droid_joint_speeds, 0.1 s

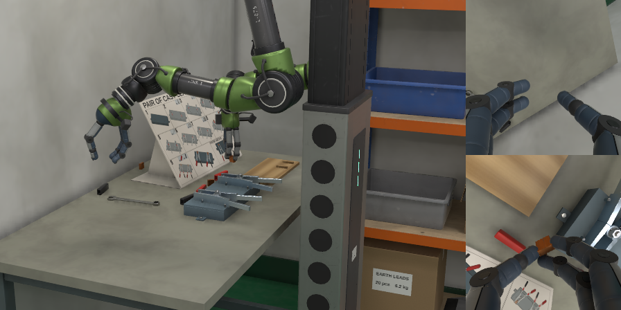R joints -6 -29 108 -30 -63 -113, 292 -234 894, -7 11 -99, -63 77 12, 4, tips 0 -13 145, 12 17 146, -12 -1 143. L joints 2 -23 121 -38 -60 -119, 411 295 1021, 25 6 -97, 60 78 20, 34, tips 0 26 146, 12 -25 147, -12 -25 147. Torso joints 831. Base. Camera -620 1828 1549, 39 -88 -28, -92 -40 0

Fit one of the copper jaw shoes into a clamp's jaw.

[-0.65, -0.01, -0.03, 0.44, 0.36, -0.58, 1.00, 0.000, 0.000, 0.000, 0.000, 0.000, 0.000, 0.000, 0.000, 0.000, 0.00, 0.00, 0.00, 0.00, 0.00, 0.00, 0.73, 0.000, 0.000, 0.000, 0.000, 0.000, 0.000, 0.000, 0.000, 0.000, 0.000, 0.000, 0.000, 0.00]
